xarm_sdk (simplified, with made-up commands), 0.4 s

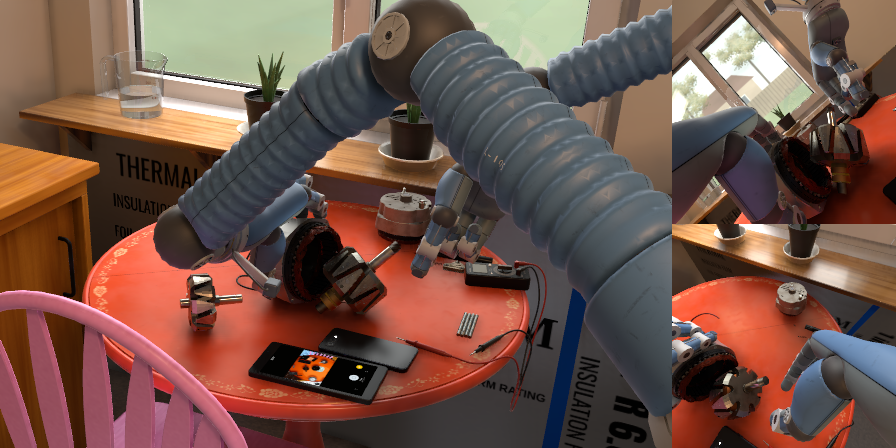R 747 156 94, -14 55 -82, 73 -50 -46, 23, tips 27 40 198, 27 109 200, 11 70 120, -18 65 107. L 864 340 86, 51 -37 -78, -47 64 -61, 126, tips 26 -4 198, 37 -162 199, 7 -150 199, -22 -151 193. Camera -304 768 671, 84 -37 -39, -38 -92 5
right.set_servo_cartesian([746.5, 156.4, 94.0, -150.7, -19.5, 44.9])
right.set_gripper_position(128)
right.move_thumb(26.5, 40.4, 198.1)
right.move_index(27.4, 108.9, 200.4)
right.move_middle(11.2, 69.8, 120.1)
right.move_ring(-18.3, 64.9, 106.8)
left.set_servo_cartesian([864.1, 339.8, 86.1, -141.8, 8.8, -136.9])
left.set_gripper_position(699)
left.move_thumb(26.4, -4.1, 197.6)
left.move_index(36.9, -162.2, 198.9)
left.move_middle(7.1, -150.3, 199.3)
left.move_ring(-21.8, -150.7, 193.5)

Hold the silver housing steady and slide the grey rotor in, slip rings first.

right.set_servo_cartesian([764.0, 157.1, 123.3, -166.7, -20.6, 64.2])
right.set_gripper_position(129)
right.move_thumb(26.6, 40.1, 198.1)
right.move_index(27.1, 109.3, 200.4)
right.move_middle(11.1, 69.7, 120.1)
right.move_ring(-18.3, 64.9, 106.9)
left.set_servo_cartesian([864.1, 339.5, 85.8, -141.9, 8.8, -136.9])
left.set_gripper_position(617)
left.move_thumb(26.9, -7.1, 198.2)
left.move_index(37.0, -159.6, 199.6)
left.move_middle(7.2, -148.6, 199.4)
left.move_ring(-21.8, -150.4, 193.5)
